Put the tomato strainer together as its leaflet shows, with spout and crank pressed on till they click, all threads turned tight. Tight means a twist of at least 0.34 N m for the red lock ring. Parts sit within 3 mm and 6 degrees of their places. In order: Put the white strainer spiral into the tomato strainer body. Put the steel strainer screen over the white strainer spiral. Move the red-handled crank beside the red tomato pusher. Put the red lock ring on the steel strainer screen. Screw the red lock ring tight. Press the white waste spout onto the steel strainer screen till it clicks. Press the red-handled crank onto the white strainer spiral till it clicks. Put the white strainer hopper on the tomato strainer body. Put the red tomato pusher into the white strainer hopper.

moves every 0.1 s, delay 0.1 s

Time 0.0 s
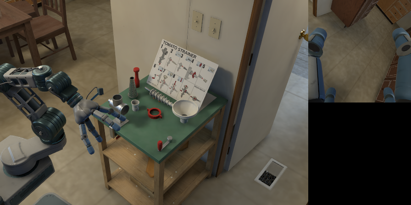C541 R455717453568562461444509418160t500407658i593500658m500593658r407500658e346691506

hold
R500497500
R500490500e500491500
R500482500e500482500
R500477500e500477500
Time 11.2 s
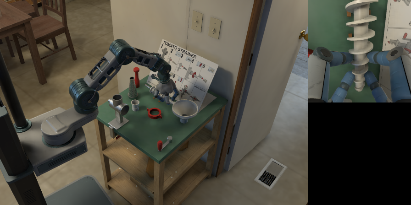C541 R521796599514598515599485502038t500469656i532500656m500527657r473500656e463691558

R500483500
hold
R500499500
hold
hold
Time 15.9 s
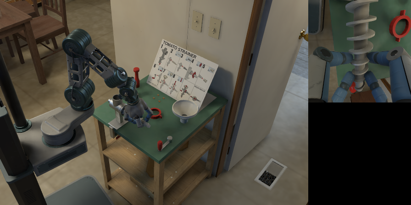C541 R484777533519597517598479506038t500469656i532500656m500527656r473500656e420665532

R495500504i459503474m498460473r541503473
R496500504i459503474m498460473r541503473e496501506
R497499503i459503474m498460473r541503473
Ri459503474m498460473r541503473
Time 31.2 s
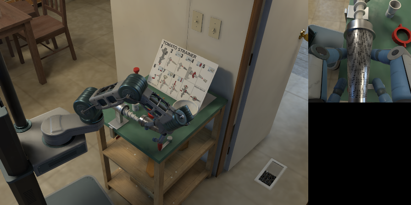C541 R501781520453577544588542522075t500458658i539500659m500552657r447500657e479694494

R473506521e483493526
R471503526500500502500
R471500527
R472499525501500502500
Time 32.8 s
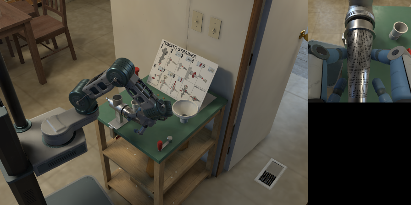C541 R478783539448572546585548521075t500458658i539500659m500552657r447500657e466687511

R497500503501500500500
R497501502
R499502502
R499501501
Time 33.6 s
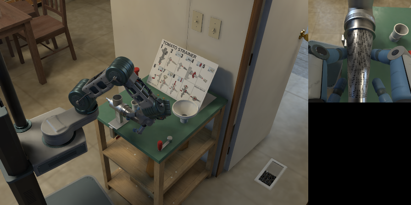C541 R477784541449573546586547521075t500458658i539500659m500552657r447500657e465686512

R498498501498500498500
R497497502498500498500
R496496504498500498500
R497497503
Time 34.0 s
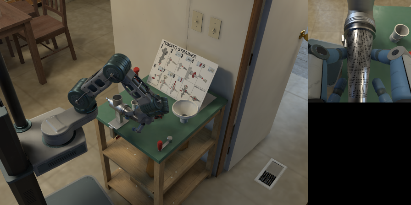C541 R476783541451575544587545520075t500458658i539500659m500552657r447500657e462684515

R496499503499500499500
R496499504
R497499503
hold
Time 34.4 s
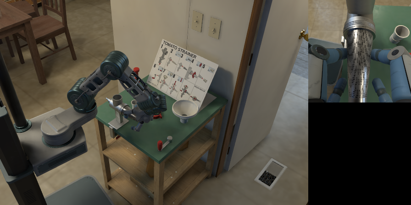C541 R474782543452576543588544519075t500458658i539500659m500552657r447500657e459682517

Rt500501500i497500498
Rt500502499i496500497
Rt500499499i499500497m500503500r497500500
Rt500479499i513500500
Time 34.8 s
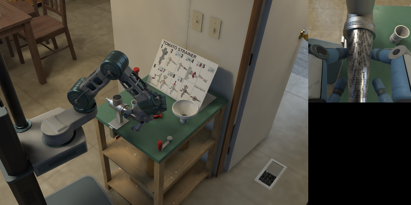C541 R474782543452576543588544519076t500457658i540500658m500552657r447500657e459682517

R499499501t500477499i517500501
R499500501t500475498i518500501
Rt500495499
Rt500507501i503500500
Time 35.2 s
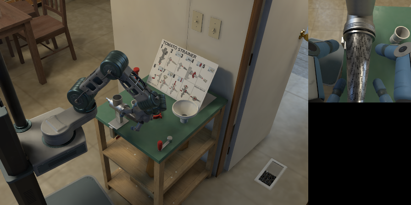C541 R474782543452576543587545519104t500432656i556500658m500555657r445500657e459682517

Rt500512501i499500499
hold
Ri498500499
Rt500502500i499500500
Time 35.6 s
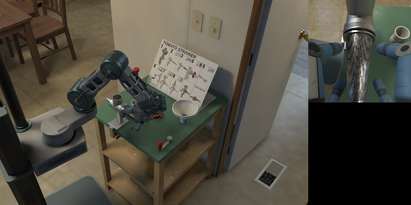C541 R474782543452576543587544519092t500444657i556500657m500555657r445500657e459682517

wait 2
R505492495t500507500i493500500m500493500r507500500
R511483490t500512500i488500500m500488500r512500500
R517474484t500512500i488500500m500488500r512500500
R520470482t500512500i488500500m500488500r512500500
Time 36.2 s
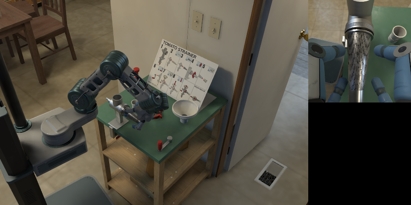C541 R477778541452576543588544519076t500453657i549500658m500548657r452500657e459681516

R522474483499501499500t500502500i495500499m500496500r504500500
R523483485497502497500t500512497i480500494m500481495r519500495
R524496489493503494500t500504500i495500500m500496500r505500500
R526507493490504491500t500510498i486500496m500486496r514500496
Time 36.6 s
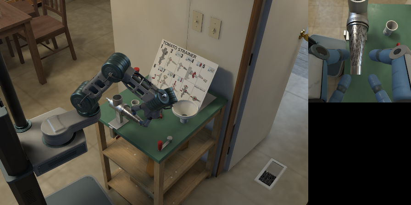C541 R487768534455580541589542516052t500463656i534500655m500534656r465500656e462680510

R529512496489506490500t500499501i504500502m500504502r496500502
R530514495487506489500t500506498i490500497m500489497r511500497
R531515494486506488500t500496502i506500503m500506503r494500503
R530515495486506488500
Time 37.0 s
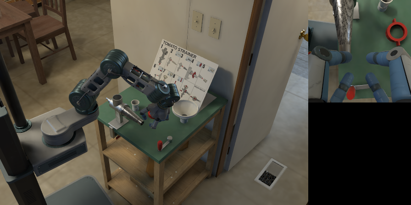C541 R499774531470591530595531502041t500468655i529500655m500529655r471500655e459680516

R531515495486506488500
R531515495485506488500i504500501r496500501
R530515496485506488500m500502500e497506524
R528514496487505488500
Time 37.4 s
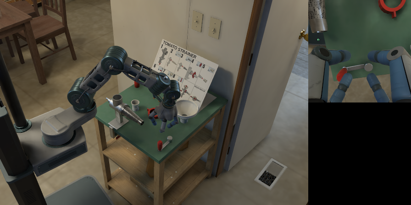C541 R513781528487598513598514489053t500464658i535500658m500535658r465500658e459681524

R522511496489504490500
R516508497492503493500
R508504499
hold
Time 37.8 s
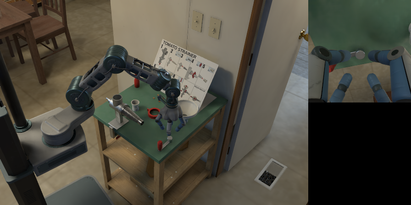C541 R521785527499600501599501483054t500464658i536500658m500536657r464500658e459683530

R500500500499500499500
hold
hold
R500512499
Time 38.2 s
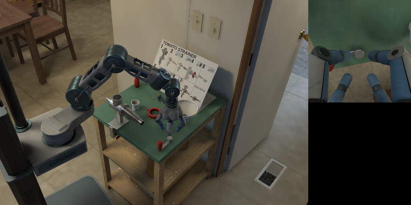C541 R521785527500600500599500483054t500464658i536500658m500536657r464500658e459684531

R500525499
R500535500
R499537500
R499531500
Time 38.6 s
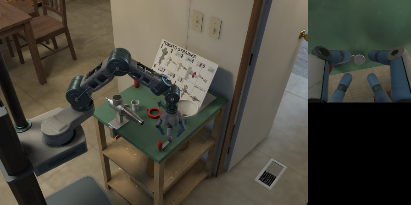C541 R521796527500600500599500483054t500464658i536500658m500536657r464500658e463687531

R500522500500500500500
R500511500
hold
hold
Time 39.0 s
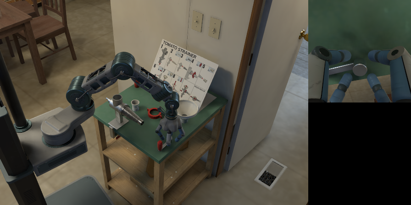C541 R521804527500600500599500483054t500464658i536500658m500536657r464500658e467692530

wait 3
Rt500512500i488500500m500488500r513500500
Rt500513500
Rt500513500i487500500m500488500r513500500
Rt500513500i487500500m500488500r513500500
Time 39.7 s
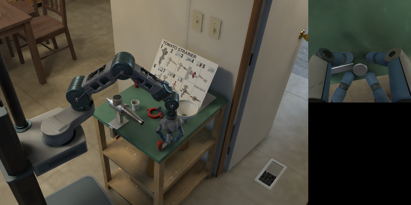C541 R521804527500600500599500483038t500472658i529500658m500529658r472500658e467692530

Rt500504498i495500498m500496498r505500498
Rt500512493i481500490m500482491r520500489
Rt500522485i467500477m500469479r535500476
Rt500528482i459500470m500462472r541500469
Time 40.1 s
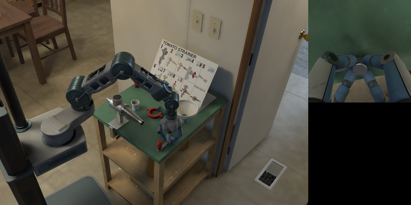C541 R521804527500600500599500483022t500479657i521500657m500520656r479500658e467692530

Ri461500471
hold
Rm500464474
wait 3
R500497500
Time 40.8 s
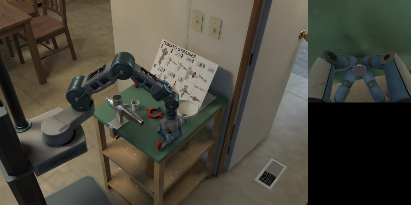C541 R521804527500600500599500483019t500480656i520500656m500518656r480500657e467692530

R500491500
R500486500
R500485500
R500489500i462499472m500465474r540499469
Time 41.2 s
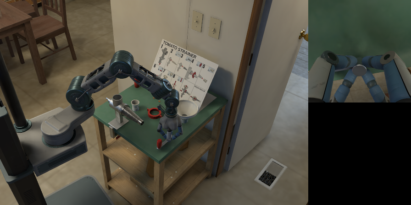C541 R521800527500600500599500483019t500480656i520500656m500518656r480500657e465690530

R499495500
hold
hold
R497499507499496500500i462499472r541499469
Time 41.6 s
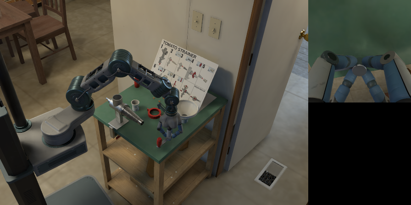C541 R521798527500600500599500483019t500480656i520500656m500518656r480500657e464689531

R492499516499491500500i462499472r541499469
R486498526500486500500i462499472r541499469
R483498531500483500500i462499472m500465475r541499469
R482497533500481500500i462498472r541499469
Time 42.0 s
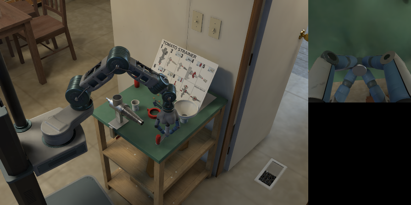C541 R517797534500600500600500498019t500480656i520500656m500518656r480500657e462687534

R482498533500480500500i462498472r541498469
R483498532500480500500i462498472r541498468
R484497531500480500500i462498472r541498468e485498518
R486496529500480500500i462498472r541498468
